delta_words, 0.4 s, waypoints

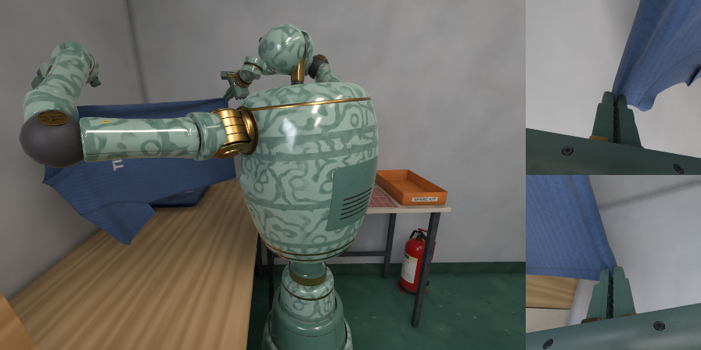R -159 7 1156, -60 49 63, -34 -87 36, 3. L -612 8 716, -82 46 34, 34 87 -37, 4. Base. Camera 1357, -1 31 95, 100 4 0

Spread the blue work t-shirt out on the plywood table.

R right 1 tipaway 0 close 3 L up 1 tipaway 0 open 1 B546463638
